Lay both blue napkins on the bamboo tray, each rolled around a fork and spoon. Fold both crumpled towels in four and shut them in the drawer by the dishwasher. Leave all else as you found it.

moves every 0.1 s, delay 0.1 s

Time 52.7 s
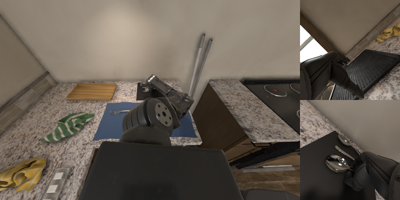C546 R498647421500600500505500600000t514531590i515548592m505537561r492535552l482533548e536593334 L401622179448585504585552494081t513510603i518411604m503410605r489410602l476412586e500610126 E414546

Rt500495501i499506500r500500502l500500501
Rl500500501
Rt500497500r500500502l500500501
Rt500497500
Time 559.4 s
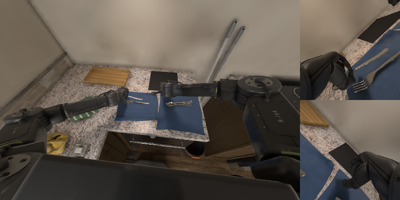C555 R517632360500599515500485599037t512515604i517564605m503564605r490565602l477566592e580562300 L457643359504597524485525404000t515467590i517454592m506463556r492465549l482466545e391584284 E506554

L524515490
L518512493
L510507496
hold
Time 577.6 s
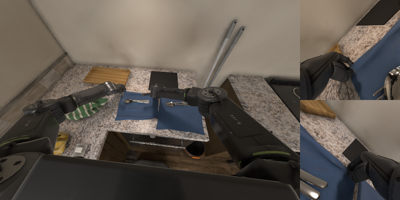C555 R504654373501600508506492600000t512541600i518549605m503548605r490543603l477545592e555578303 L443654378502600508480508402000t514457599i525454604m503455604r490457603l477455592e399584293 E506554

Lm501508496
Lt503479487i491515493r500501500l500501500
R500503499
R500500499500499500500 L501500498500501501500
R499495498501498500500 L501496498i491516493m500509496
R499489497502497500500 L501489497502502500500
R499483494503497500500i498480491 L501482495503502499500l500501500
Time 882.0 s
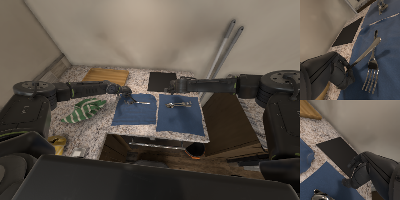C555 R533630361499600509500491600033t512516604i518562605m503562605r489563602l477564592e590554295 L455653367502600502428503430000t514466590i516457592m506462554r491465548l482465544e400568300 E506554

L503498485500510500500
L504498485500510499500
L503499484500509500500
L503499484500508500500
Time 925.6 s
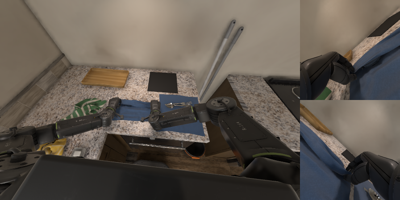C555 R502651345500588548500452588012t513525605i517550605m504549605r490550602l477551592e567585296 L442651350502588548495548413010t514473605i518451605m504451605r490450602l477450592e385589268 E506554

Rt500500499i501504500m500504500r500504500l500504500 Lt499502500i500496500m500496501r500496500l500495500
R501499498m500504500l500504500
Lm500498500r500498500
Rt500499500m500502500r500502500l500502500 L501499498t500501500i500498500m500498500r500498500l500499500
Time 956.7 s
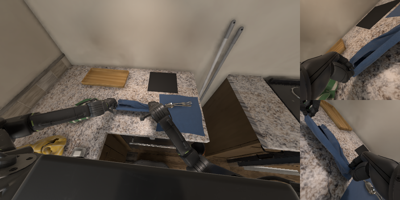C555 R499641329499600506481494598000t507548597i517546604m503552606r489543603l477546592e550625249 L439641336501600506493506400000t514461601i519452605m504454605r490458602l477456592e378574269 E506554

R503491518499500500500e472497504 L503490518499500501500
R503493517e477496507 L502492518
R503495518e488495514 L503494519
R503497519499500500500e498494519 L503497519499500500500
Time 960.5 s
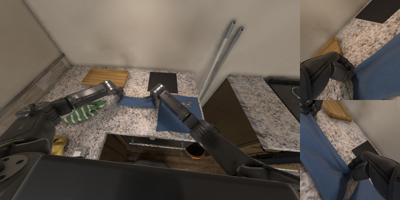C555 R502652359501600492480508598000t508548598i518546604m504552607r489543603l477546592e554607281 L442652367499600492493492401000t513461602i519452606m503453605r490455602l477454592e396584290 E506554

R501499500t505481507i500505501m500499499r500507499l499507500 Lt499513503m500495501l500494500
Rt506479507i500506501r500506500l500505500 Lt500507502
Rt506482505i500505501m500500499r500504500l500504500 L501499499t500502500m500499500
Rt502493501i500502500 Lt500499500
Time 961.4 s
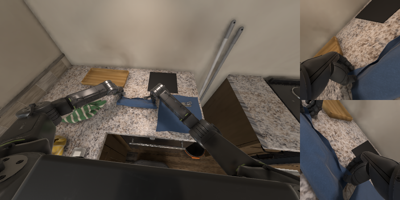C555 R502652360502600492480508598015t513526604i518553605m503553605r489553602l476555592e554607282 L443652367499600492493492401015t512474605i518447605m503446605r490446602l476444592e397584290 E506554

R501500506501500500500 L502499505
R502500510502500500500 L502500510502500499500
R502500514503500500500 L503500514503500499500
R503500516504500501500 L502500517504500500500
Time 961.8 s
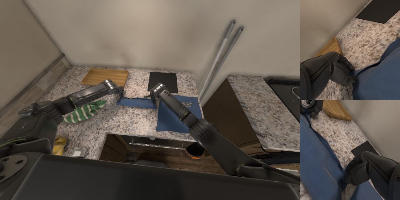C555 R502652362502600493480508598017t513524605i518554605m503554605r489555602l476556592e553606283 L443652369499600492493492401017t512475604i518446605m503445605r490445602l476444592e398584291 E506554

R503499517504500501500t500499500m500501500r500501500l500501500 L503498517504500500500t500501500i500499500r500499500l501499500
R503496517504500501500 L502496516505500500500
R502493515504500501500t500498500i500501500m500501500r500502500l500501500 L502493515t500502500m500499500r500499500
R502490511504500501500m500501500r500501500 L501491511504500500500r500499500l500499500
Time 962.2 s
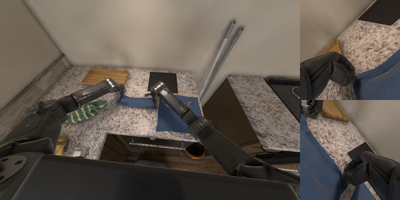C555 R502652368501600496480504598018t513524605i518554605m503555605r489555602l476557592e551604285 L443652375500600497493497400018t512476604i518445605m503445605r490445602l477443592e401585293 E506554

R502489505504500501500i500502500m500501500r500501500l500501500 L500489507503500500500i500499500m500498500r500499500l500499500
R503488501503501500500m500501500 L500488504503500500500t500501500
R504487498503501500500t500499500m500502500r500501500l500502500 L499487502t500501500i500498500r500498500l500498500
R505485497i500501500m500501500 L499486501502500500500m500499500r500499500e497492503
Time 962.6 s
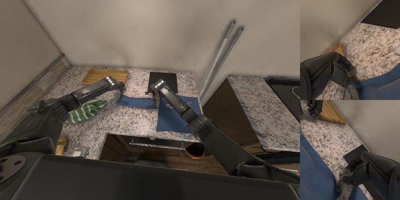C555 R503649371500600500480500598021t513523605i518556605m503556605r489556602l476558592e552603286 L443649379500600500493500400021t512477604i518444605m503444605r490444602l477442592e402584294 E506554

R505484497502502501500t500498500i500501500m500502500r500502500l500502500 L498485500t500502500i500498500m500499500r500498500e496492502
R506483496502502501500i500501500m500501500 L498484500
R507482496502502501500i500501500m500501500 L498484500501500500500m500498500l500499500
R507483495502502500500i500501500 L497484500
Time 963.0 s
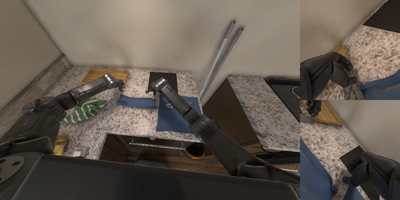C555 R504644371499600503482497598024t513521605i518557605m503558605r489558602l476560592e554603285 L443645379500600502493502400024t512479604i518442605m503443605r489442602l477440592e400582294 E506554

R507483495501502500500t500499500i500501500m500501500r500501500l501501500 L498485499t500501500i500499500r500499500l500499500
R506486495 L498487499
R505489496500502500500 L499490499
hold
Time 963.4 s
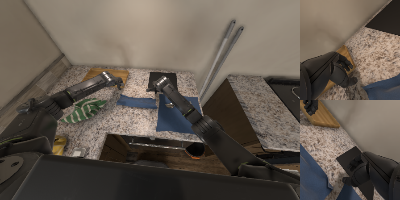C555 R506639370500600505484495599026t513520605i518558605m503559605r489559602l477561592e557604285 L441640380500600503493503400026t512480604i518441605m503441605r489441602l477440592e398580294 E506554

hold
hold
R501499499
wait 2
R501499495t500498500i500502500m500502500r500501500l500502500e505498501 L498499502t501501500l500499500
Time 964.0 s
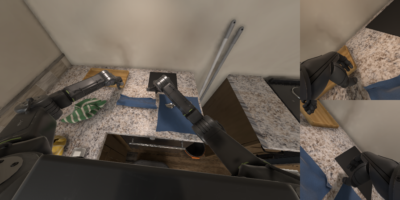C555 R507637369500600505486495599026t513520605i518558605m503559605r489559602l477561592e557604285 L441639380500600503493503400026t512480604i518441605m503441605r489441602l477439592e398580293 E506554

R501499491r500502500e508498501 L495499506501501500500t501502500i500499500m500499500r500499500l500498500
R501499486500501500500t500495500i500505500m500504500r500504500l500504500e513498500 L491499511501502500500
R502499482500502500500t500498500i500502500m500501500r500502500l500502500e516498499 L489500515t500502500i500498500m500498500r500498500l500498500
R502499479500503500500t500494500i500506500m500505500r500506500l500506500e518497499 L488500516501502500500
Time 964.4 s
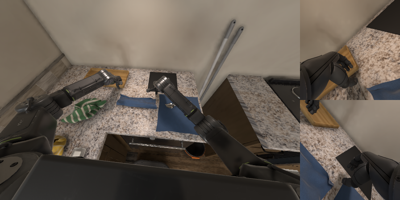C555 R507637367500600505486495599032t512517605i518562605m503562605r489562602l477564592e560604284 L439639382501600503491503400029t513482604i518440605m503440605r489440603l477438592e398579294 E506554

R502500479499503500500t500498500i500501500m500502500r500501500l500502500e517496499 L488501515
R501500479499503501500t500493500i500506500m500507500r500506500l500506500e514498498 L489502512
R501500479t500499500i500501500m500501500r500501500l500501500e509502495 L490503511
R502501479499503500500t500494500i500506500m500506500r500506500l500506500e507505493 L491505509
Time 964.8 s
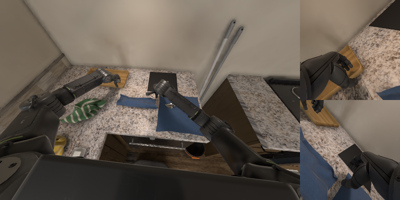C555 R507637360500600505490495599041t512512605i518566605m503567605r489566602l477569592e565603284 L435640388501600504490504401031t513482604i518439605m503439605r489438603l477437592e400579296 E506554

R502501479498503500500t500499500i500501500m500501500r500502500l500501500 L492506508
R502502480498503500500t500493500i500507500m500507500r500507500l500506499 L493509506
R502502481498503500500t500498500i500502500m500502500r500502500l500501499 L494510505
R501503483499503500500t500493500i500507500m500507500r500506500l500506499 L497513503
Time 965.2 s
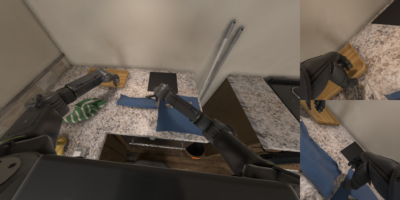C555 R507638353499600503493497600050t512508605i518571606m503571606r489572602l477573592e568605281 L432642391501600504490504401031t513482604i518439605m503439605r489438603l477437592e403579298 E506554

R500503484499503500500t500497500i500503500m500503500r501503500l500503499 L499515502
R500503486t500492500i500508500m500508500r501508500l500507498 L500516500
R499502488499502500500t500496500i500503500m500503500r500504500l500503499 L501517499
R500502491499502500500t500494500i500505500m500505500r500505500l500504498 L501514499
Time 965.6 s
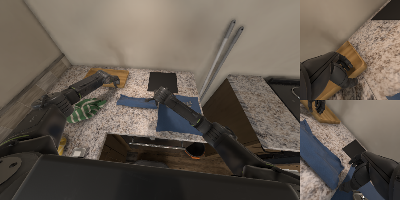C555 R507639349500600502496498600063t512502605i518578606m503577606r490578603l477579590e568607278 L431648392501600504490504401031t513482604i518439605m503439605r489438603l477437592e406582299 E506554

R500502493l500502499e501499501 L501511499
L502506499
Rl500500501 L501503498
Rl500500501
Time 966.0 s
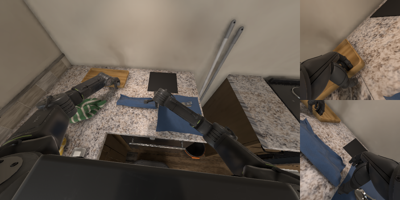C555 R507640347500600501498499600071t512497605i518581606m503581606r490581603l477582589e569607278 L431651392501600504490504401031t513482604i518439605m503439605r489438603l477437592e408584299 E506554

hold
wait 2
Lt500498500i500502500m500502500r500502500l500502500
Lt500494499
L501498499t500498500i500501500r500503500
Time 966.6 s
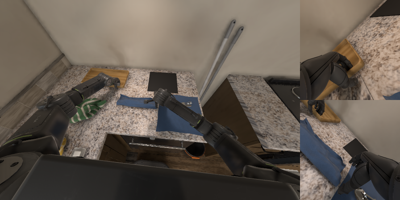C555 R507640347500600501498499600071t512497605i518581606m503581606r490581603l477581589e569607278 L431652392501600504490504401031t513482604i518439605m503439605r489439603l477437592e408584299 E506554

Lt500499500i500502500m500501500r500504500l500504500
L501498500t501492498i500504499m500503499r500505500l500505500
L501499500500501501500t500499500i500501500m500502500r500503500l500502500
L501499500t500495500i500505500m500505500r500506500l500505500
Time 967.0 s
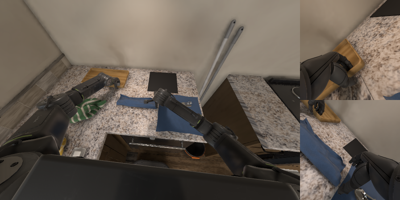C555 R507640347500600501498499600071t512497605i518581606m503581606r490581603l477581589e569607278 L431652392501600504490504401024t513478604i518442605m503441605r489443603l477441592e408584299 E506554

L501499500t499500501i500508501r500506500l500505500
Lt499498501i500503501m500505500r500506500l500505500
L501498500t500498500i500505500m500505500r500505500l500505500
Lt500496500i500505500m500505500l500504500
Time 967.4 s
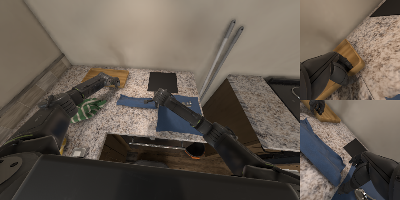C555 R507640347500600501498499600071t512497605i518581606m503581606r490581603l477581589e569607278 L431652393500600504489504401015t513475604i518448606m503446605r489450603l477447592e409584299 E506554

Lt500496500m500505500
L502499499t500496500
Lt500496500i500504500m500505500r500503499l500503500
Lt500496500i500506500m500505500r500505500l500505500
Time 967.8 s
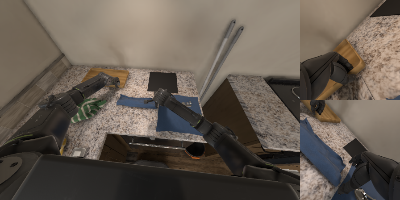C555 R507640347500600501498499600071t512497605i518581606m503581606r490581603l477581589e569607278 L431652393500600504489504401006t513471604i518453606m503452605r489453603l476451592e409584300 E506554

Lt500501500m500505500
Lt501486495i499508497m501503498r500502499l501505500
Lt504473486i499513493m501505496r501505498
Lt505464479i498516491m501506495r501505497
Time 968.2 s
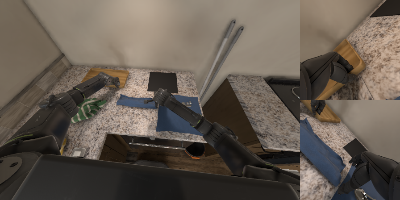C555 R507640347500600501498499600071t512497605i518581606m503581606r490581603l477581589e569607278 L431652393500600504489504401002t512471605i518457606m503456606r489456603l476456592e409584300 E506554

Lt505466480l501503499
Li495517491m500508496
hold
Ll501503499
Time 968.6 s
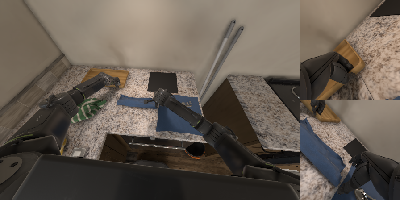C555 R507640347500600501498499600071t512497605i518581606m503581606r490581603l477581589e569607278 L431652393500600504489504401000t513468604i519456605m503456604r489456602l477457592e409584300 E506554

Li499519490
hold
hold
hold
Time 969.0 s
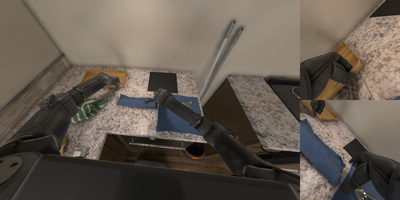C555 R507640347500600501498499600071t512497605i518581606m503581606r490581603l477581589e569607278 L431652393500600504489504401000t513468603i517456605m502456604r489457602l476458592e409584300 E506554

hold
L501497498
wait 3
L504498498
L507498496
L513498494
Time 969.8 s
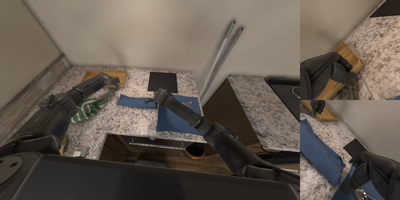C555 R507640347500600501498499600071t512497605i518581606m503581606r490581603l477581589e569607278 L431651393500600504489504401000t513467603i517456605m502456604r489457602l476458592e409584300 E506554

L516499493
L519499492
L520499492t504468482l500501500
L521498492
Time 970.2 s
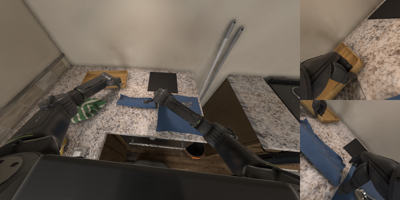C555 R507640347500600501498499600071t512497605i518581606m503581606r490581603l477581589e569607278 L436652391500600504489504401000t513467603i517455606m502456604r490458602l477459592e409584299 E506554

L521498492
L520498492e503499501
L520499491500499500500
L520499491t503469482i499522489r500502499l501501500
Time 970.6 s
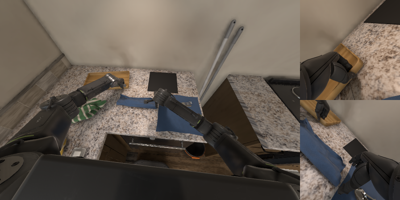C555 R507640347500600501498499600071t512497605i518581606m503581606r490581603l477581589e569607278 L442652389500600504489504401000t513467603i517455606m502456604r490458601l476459592e409585299 E506554

L520499491
L520498491
L520498492
L520498491
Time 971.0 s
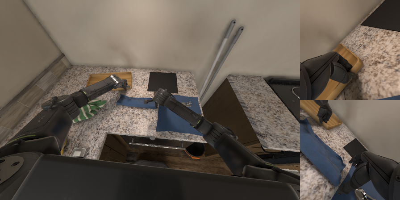C555 R507640347500600501498499600071t512497605i518581606m503581606r490581603l477581589e569607278 L449652387500600504490504401000t513467603i517454606m502456604r489458601l477460592e410586299 E506554

L520499491
L520499491
L520499491
L520499491
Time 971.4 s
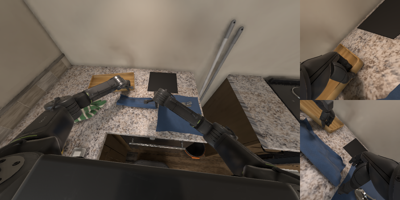C555 R507640347500600501498499600071t512497605i518581606m503581606r490581603l477581589e569607278 L455652384500600504490504401000t513467603i517454606m502456604r489458601l477460592e412587299 E506554

L519499491
L519498491
L519498491
L520498491
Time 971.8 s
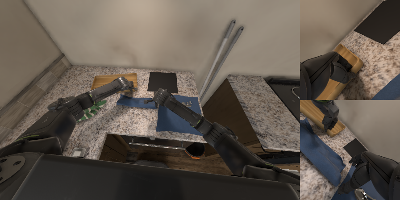C555 R507640347500600501498499600071t512497605i518581606m503581606r490581603l477581589e569607278 L461652382500600504490504401000t513467603i517454606m502456604r489458601l477460592e413589299 E506554

L520499491t502470483i499523488
L519499491
L519499491
L518499491
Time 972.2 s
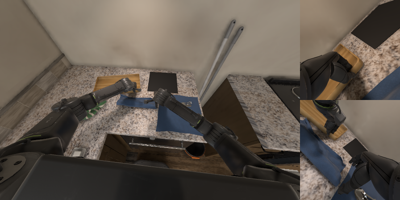C555 R507640347500600501498499600071t512497605i518581606m503581606r490581603l477581589e569607278 L467652379500600504490504401000t513467603i517454606m502457604r489458601l477460592e416590299 E506554

L516499492e507500503
L513499493
L510498495
hold
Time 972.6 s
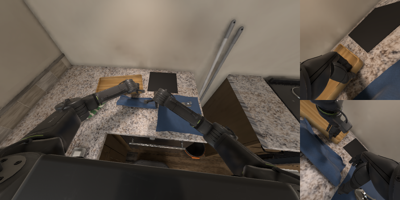C555 R507640347500600501498499600071t512497605i518581606m503581606r490581603l477581589e569607278 L473652377500600504490504401000t513467603i517454606m502457604r489458601l477460592e418591300 E506554

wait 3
Lt501470482r501501500
hold
L500500499501500500500
hold
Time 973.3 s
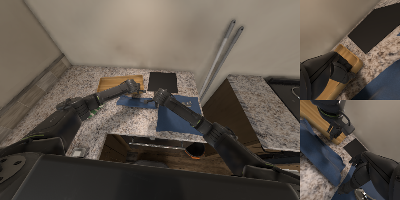C555 R507640347500600501498499600071t512497605i518581606m503581606r490581603l477581589e569607278 L474651377500600504490504401000t513467603i517454606m502456604r490458602l477460592e418591300 E506554

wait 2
Lt500477489i499518491m501506497
Lt500492497i500506498m501502499r500501500
Lt500501500i500499500m500499500r500499500l500499500
L500498498499501500500i499500500
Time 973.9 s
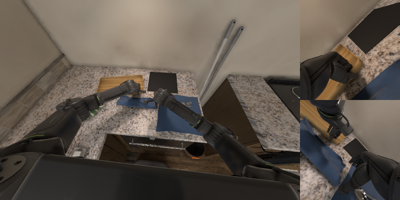C555 R507640347500600501498499600071t512497605i518581606m503581606r490581603l477581589e569607278 L474652377500600505490505401000t513468604i518454606m502456605r490458602l477460592e418591300 E506554

Li499499500m500499500r500498500l500498500
hold
Lt500503499i500497499m500496499r500496500l500496500
L500497499t500503500i500496499m500496500r500494500l500496500
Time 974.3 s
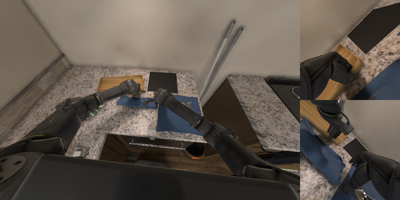C555 R507640347500600501498499600071t512497605i518581606m503581606r490581603l477581589e569607278 L474652376500600504489504401003t513469604i517452606m502455605r490456602l477458592e418591300 E506554

L499489498t500509500i500490498m500491500r500490500l499486500
L498480498t500505501i501496500m501495501r500493500l500489500
L497474497t500508501i501493500m501492501r500491500l500489500
L495474495t500504501i501498501m501496501r500495500l500493500
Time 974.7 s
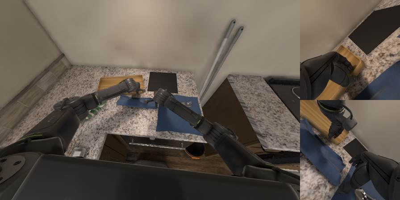C555 R507640347500600501498499600071t512497605i518581606m503581606r490581603l477581589e569607278 L473648376500600504489504401018t513476604i517445605m503447605r490447602l477446592e417590300 E506554

L490479493t500509500i500493500m500491500r500491500l500490500
L485484489499500500500t500502500i500499500m500498500r500498500l500496500
L478488485498500500500t500506500i500494500m500494500r500494500l500493500
L474490482t500501500i500498500m500498500r500498500l500498500
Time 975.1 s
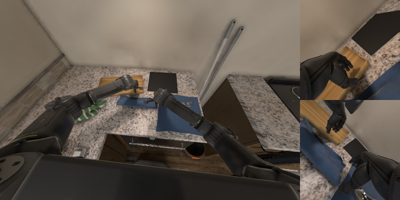C555 R507640347500600501498499600071t512497605i518581606m503581606r490581603l477581589e569607278 L470641374500600504489504401030t513482604i518440605m503440605r490440602l477438592e412587299 E506554

L471492480498500500500t500507500i500493500m500493500r500493500l500493500
L470494479498500500500t500501500i500499500m500498500r500498500l500499500
L471496479t500506500i500494500m500494500r500494500l500495500e473489485
L472498479498500500500t500502500i500498500m500498500r500498500l500499500
